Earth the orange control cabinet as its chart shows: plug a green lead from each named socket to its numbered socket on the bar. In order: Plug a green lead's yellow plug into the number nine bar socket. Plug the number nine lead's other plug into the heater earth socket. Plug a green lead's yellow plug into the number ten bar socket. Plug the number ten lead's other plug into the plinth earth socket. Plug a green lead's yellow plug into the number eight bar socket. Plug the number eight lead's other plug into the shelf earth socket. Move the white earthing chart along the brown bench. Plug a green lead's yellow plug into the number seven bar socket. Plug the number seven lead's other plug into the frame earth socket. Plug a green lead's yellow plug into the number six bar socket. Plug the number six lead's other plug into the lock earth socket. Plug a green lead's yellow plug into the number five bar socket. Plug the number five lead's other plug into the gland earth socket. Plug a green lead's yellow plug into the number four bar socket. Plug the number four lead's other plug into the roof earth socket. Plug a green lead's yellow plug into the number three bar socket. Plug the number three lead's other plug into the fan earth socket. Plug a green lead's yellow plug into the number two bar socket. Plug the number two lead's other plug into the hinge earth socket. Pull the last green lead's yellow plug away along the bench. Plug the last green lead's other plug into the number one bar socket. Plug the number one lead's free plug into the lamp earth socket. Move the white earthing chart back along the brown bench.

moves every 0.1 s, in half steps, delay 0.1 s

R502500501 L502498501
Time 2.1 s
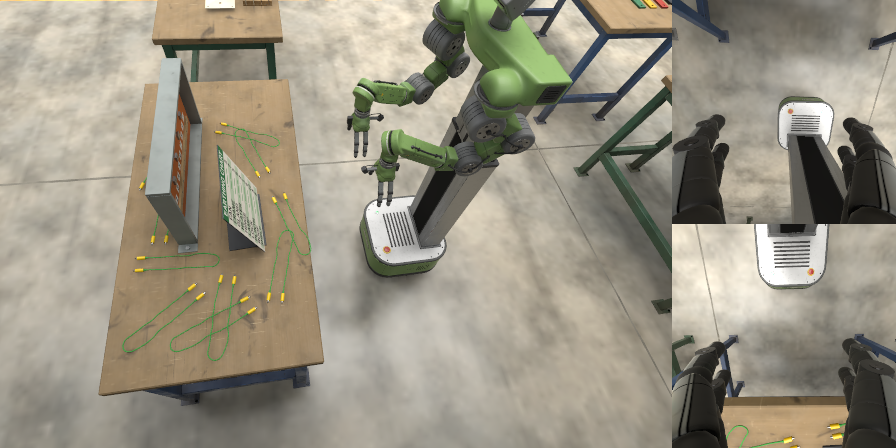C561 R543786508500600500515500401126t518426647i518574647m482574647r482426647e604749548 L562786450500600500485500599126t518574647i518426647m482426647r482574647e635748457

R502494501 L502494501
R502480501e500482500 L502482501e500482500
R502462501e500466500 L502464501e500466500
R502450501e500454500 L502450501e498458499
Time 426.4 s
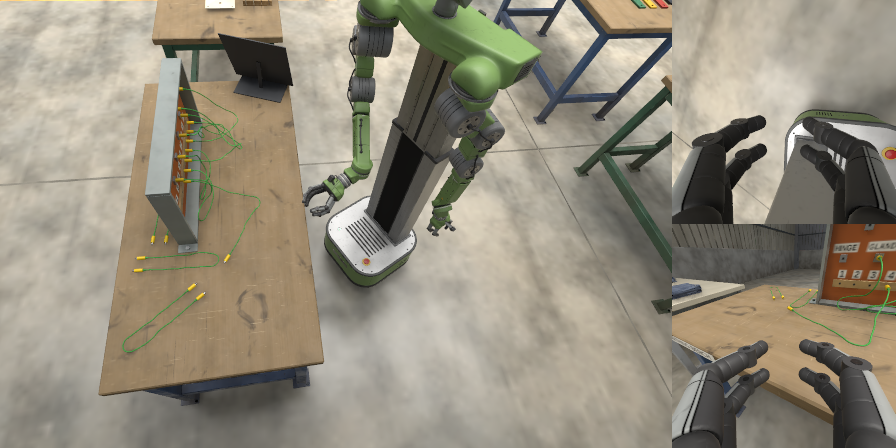C561 R492801436420531449446500584034t518475646i518525647m482525647r482474647e545746536 L656890457529596505419527448040t518528647i518472647m482472647r482528647e633753452

B535525421
B536525419
B538526416
B538527415
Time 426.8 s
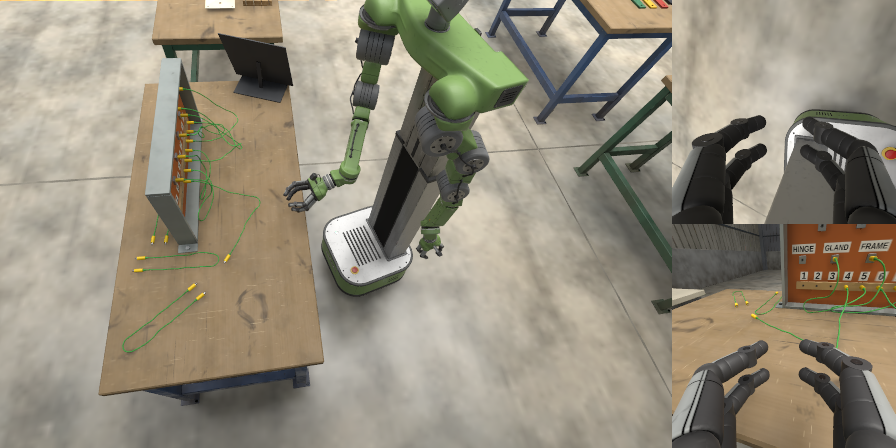C561 R473801443410531469468500595034t518475646i518525647m482525647r482474647e548746528 L637890424529596498409527469040t518528647i518472647m482472647r482528647e614753426

B538526415
B538526416
B537526417
B535525419
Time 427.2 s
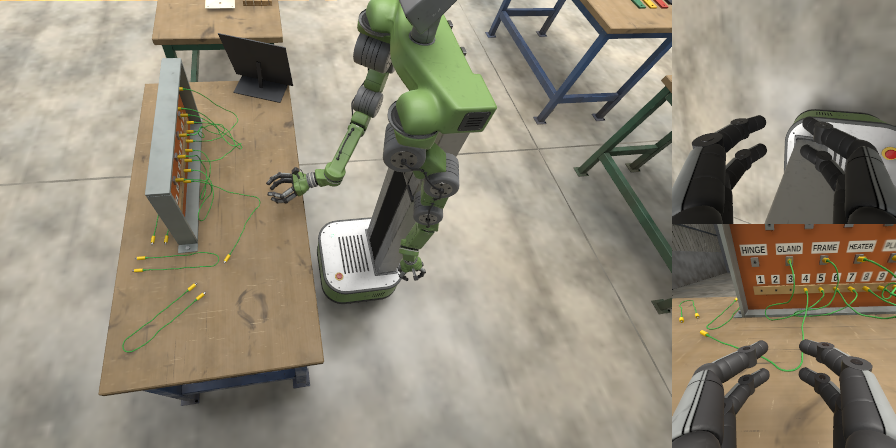C561 R453801457405531496496500600034t518475646i518525647m482525647r482474647e549746519 L605890394528596490404527495040t518528647i518472647m482472647r482528647e587753404

B534524422
B533523425
B531522430
B529521435
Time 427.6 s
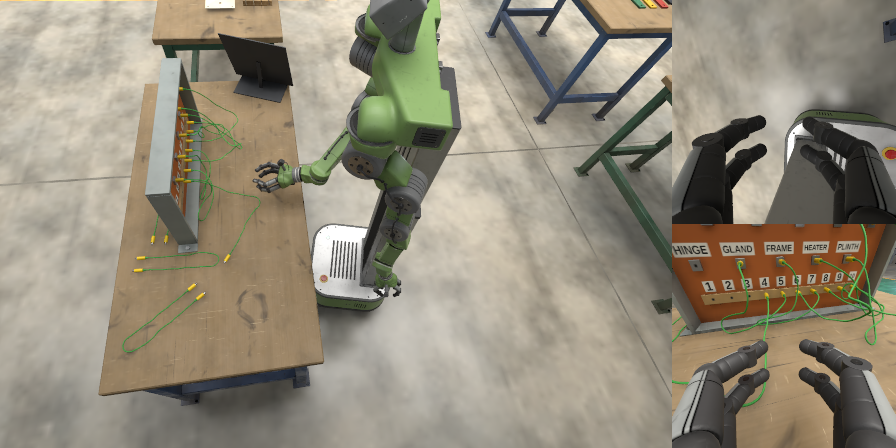C561 R442801471406531514515500599034t518475646i518525647m482525647r482474647e548746511 L580890379525596485405527514040t518528647i518472647m482472647r482528647e560753390

B527519440
B524517446
B520515453
B517513460
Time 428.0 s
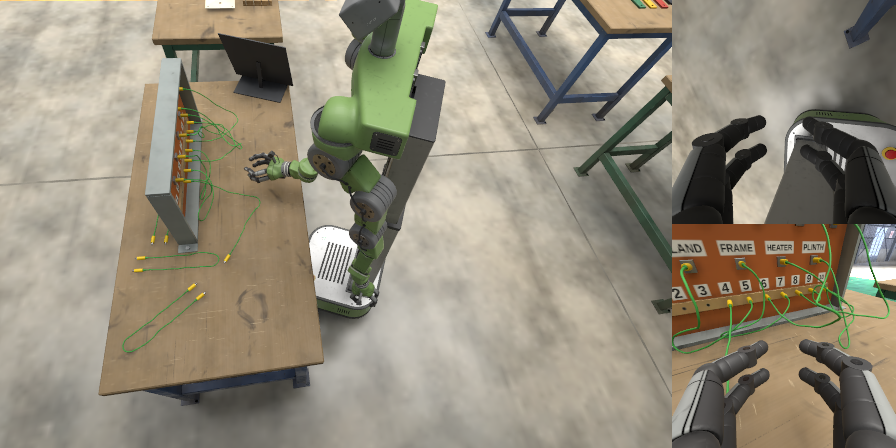C561 R435801483409531529531500595034t518475646i518525647m482525647r482474647e546746506 L556890370523596481408527529040t518528647i518472647m482472647r482528647e538753385

B514511468
B511508476
B507505484
B503503491
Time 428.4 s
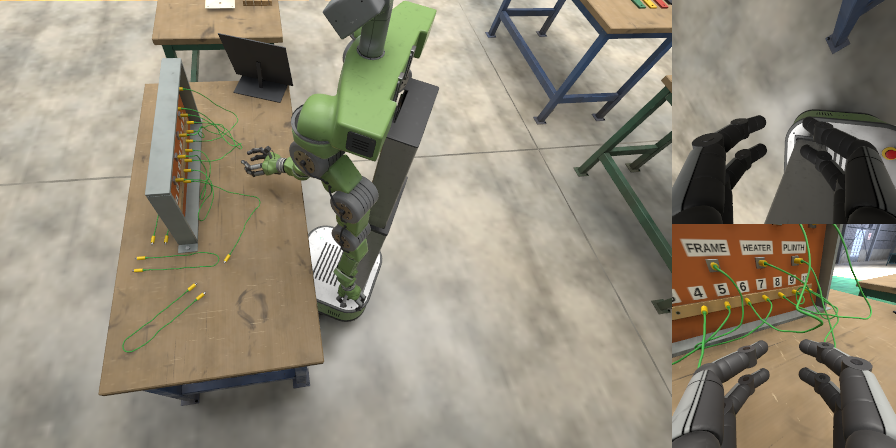C561 R432801489412531536538500593034t518475646i518525647m482525647r482474647e545746504 L544890367521596479411527536040t518528647i518472647m482472647r482528647e528753383

hold
hold
hold
hold
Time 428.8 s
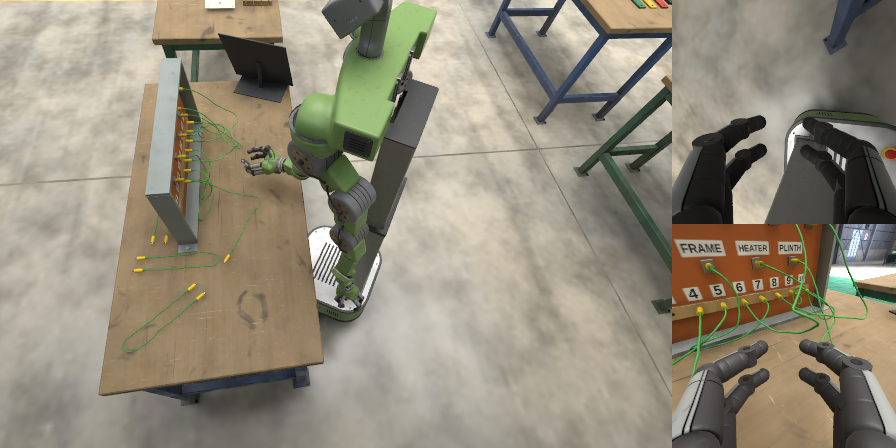C561 R433801490412531537538500592034t518475646i518525647m482525647r482474647e545746503 L544890367521596479411527537040t518528647i518472647m482472647r482528647e527753383

hold
R497498497500498500500
R491488478507488506500
R485474452514476512500
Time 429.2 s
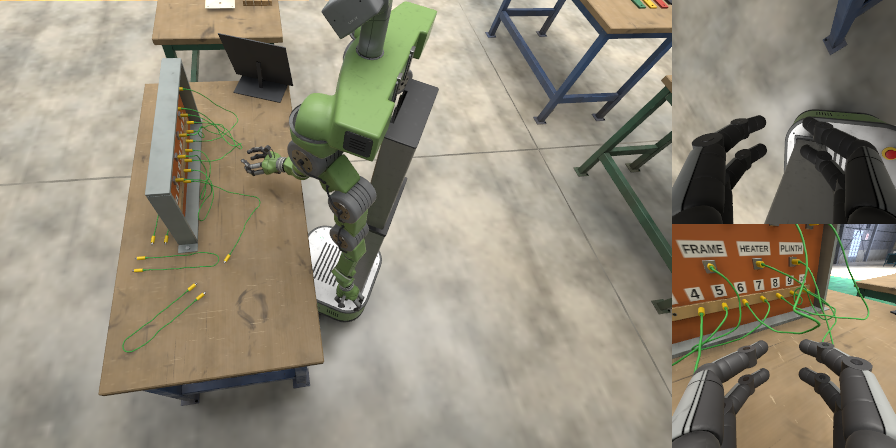C561 R432800488410529534535499594034t518475646i518525647m482525647r482474647e545746503 L543890367521596479411527536040t518528647i518472647m482472647r482528647e527753383

R478464420520464516500
R473458399524456516500
R474460385524452516500
R477466382523452514500
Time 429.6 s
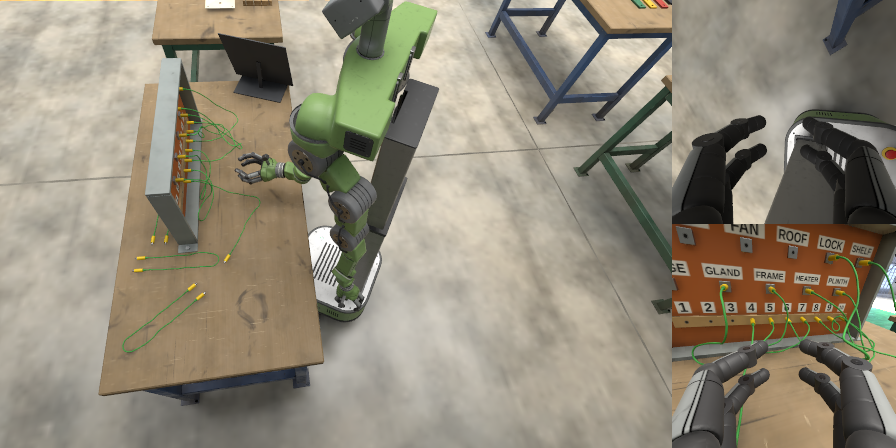C561 R427791467402514510508486599034t518475646i518525647m482525647r482474647e543748503 L544890367521596479411527537040t518528647i518472647m482472647r482528647e527753383

R478476379519454509500
R475486378515454505500
R469500379509454496500
R464512381503456486500
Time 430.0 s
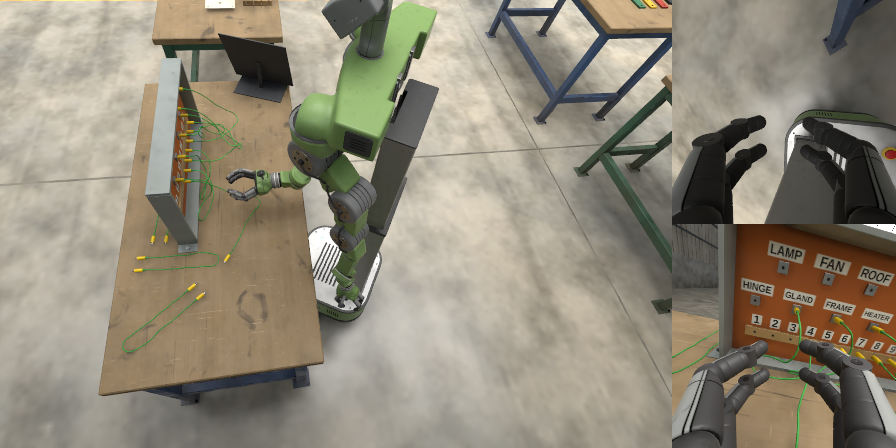C561 R421788440403511479477475594034t518475646i518525647m482525647r482474647e537750498 L544890367521596479411527537040t518528647i518472647m482472647r482528647e527753383

R461524384495456478500
R461532386491454473500
R473540388488450472500
R489542390488444472500
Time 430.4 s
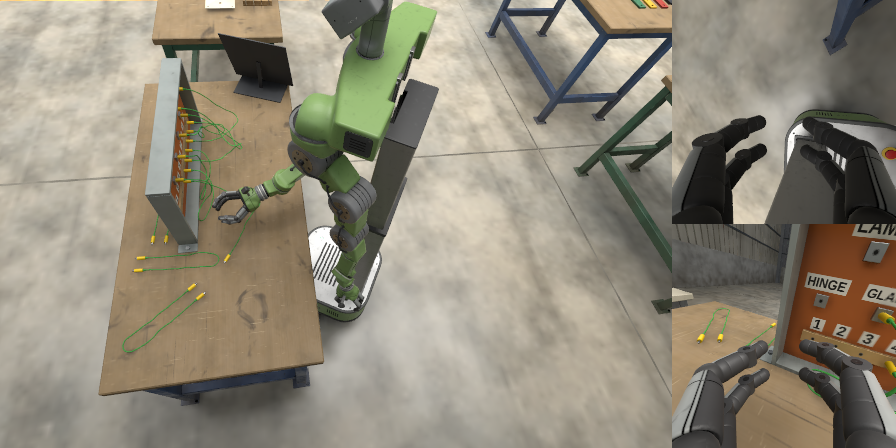C561 R414795414417524449445485582034t518475646i518525647m482525647r482474647e524751488 L543890367521596479411527537040t518528647i518472647m482472647r482528647e527753383

R512542400492442475500
R528534417494446481500
R534526440496456486500
R530516464496468491500
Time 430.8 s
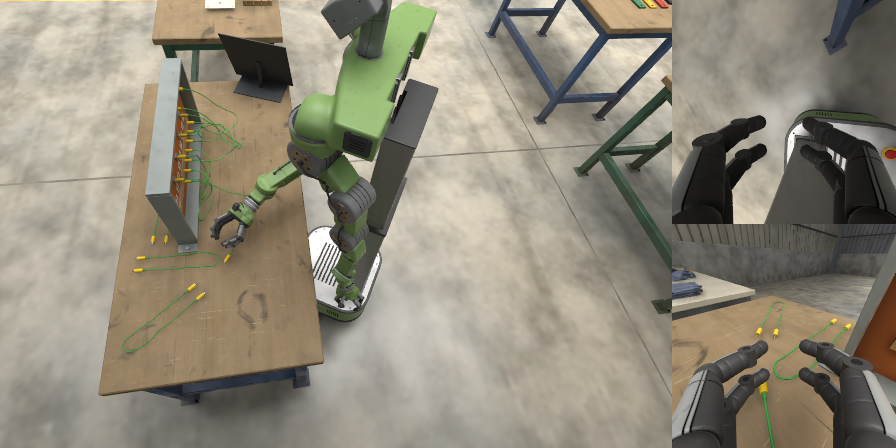C561 R419802395445530422418498557034t518475646i518525647m482525647r482474647e514756483 L543890367521596479411527537040t518528647i518472647m482472647r482528647e527753383

R519508483498482494500
hold
R503500501
hold
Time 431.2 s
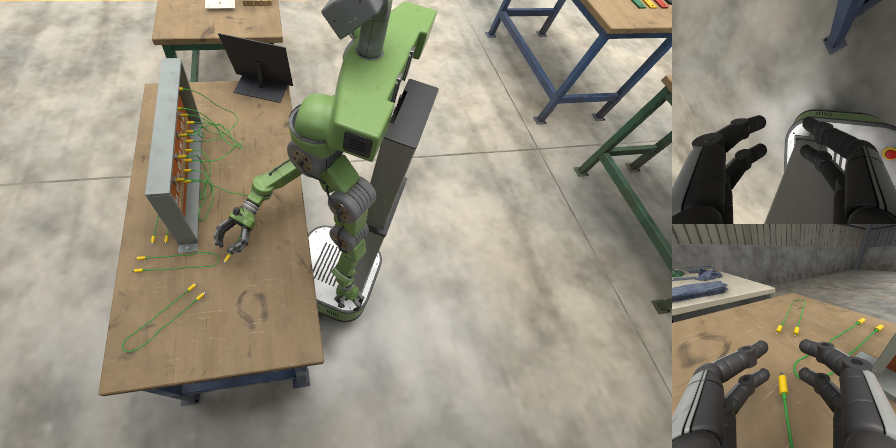C561 R422804392452531418414500550034t518475646i518525647m482525647r482474647e512756482 L543890367521596479411527537040t518528647i518472647m482472647r482528647e527753383

hold
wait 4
R502512504500502500500t500504500i500495500m500495500r500506500
R502524504
R503534503500504500500t500504500i500495500m500495500r500505500
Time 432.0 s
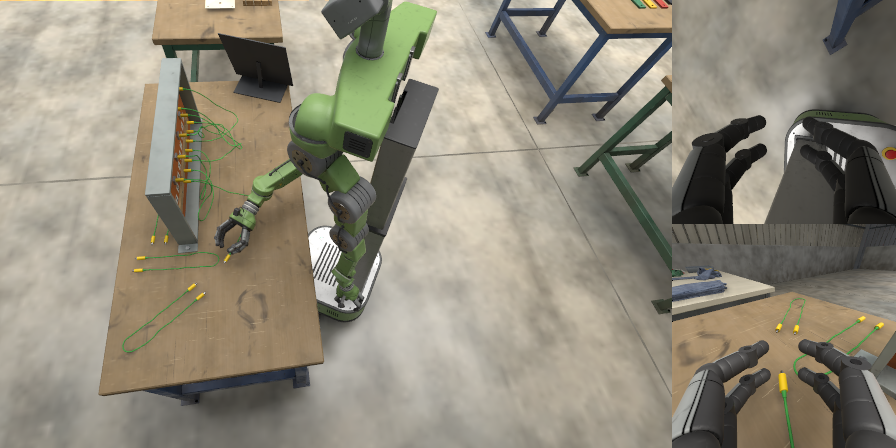C561 R422806392452531418414500551028t518478646i518522647m482522647r482478647e512757482 L543890367521596479411527537040t518528647i518472647m482472647r482528647e527753383

R501538502t500504499i500494498m500494498r500506498
R501538502t500511496i500484494m500484494r500516494
R501530502500502500500t500502500i500497499m500497499r500504499
R502524504t500497502i500504502m500505502r500495502
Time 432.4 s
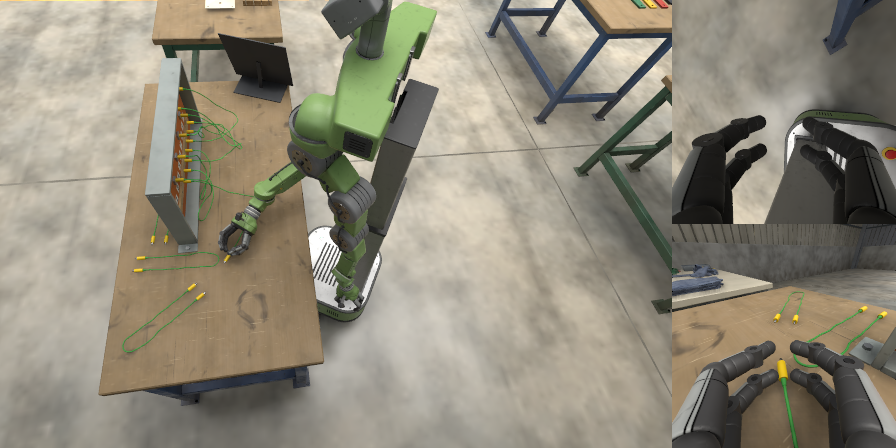C561 R422815392450531419415500553011t518485645i518512644m482512644r482488644e511759481 L543890367521596479411527537040t518528647i518472647m482472647r482528647e527753383

R502516504m500508503
hold
hold
hold
Ri500501500m500484494r500515495
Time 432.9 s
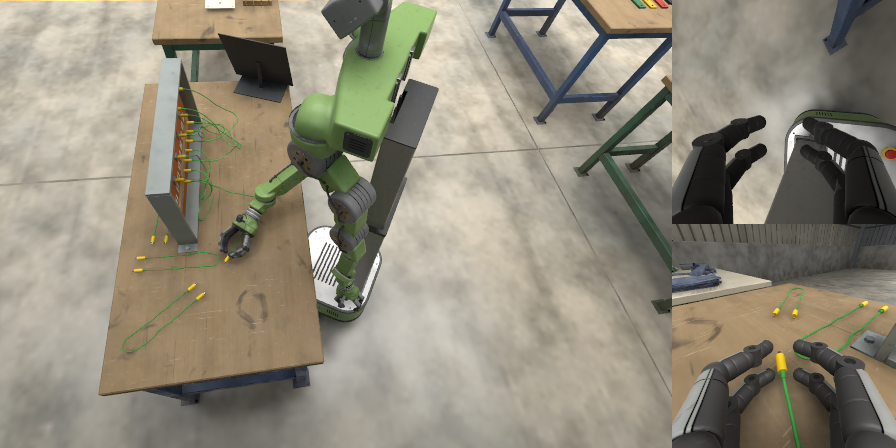C561 R422816393450531419415500553021t518481647i518518646m482518646r482481647e510760480 L543890367521596479411527537040t518528647i518472647m482472647r482528647e527753383

Rm500483493r500517493
Rm500484493r500516493
Rm500485492r500516492
Rm500485492
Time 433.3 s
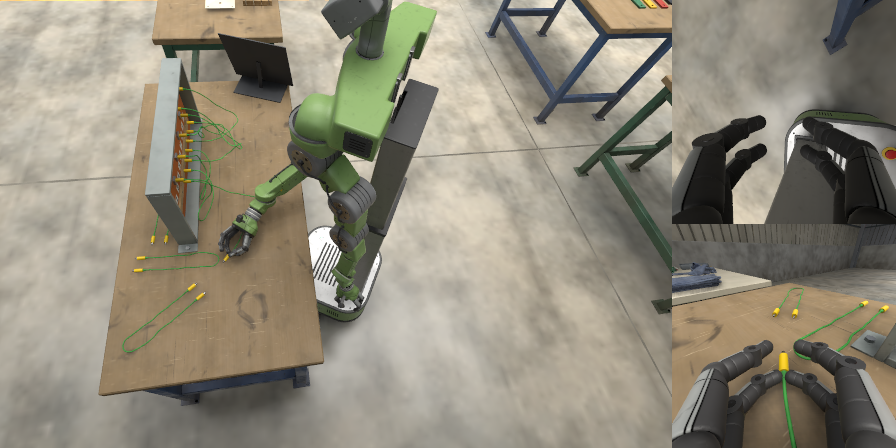C561 R422816393450531419415500553022t518481647i518519646m482508642r482490643e510760480 L543890367521596479411527537040t518528647i518472647m482472647r482528647e527753383

hold
hold
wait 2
R501490502
R501480502
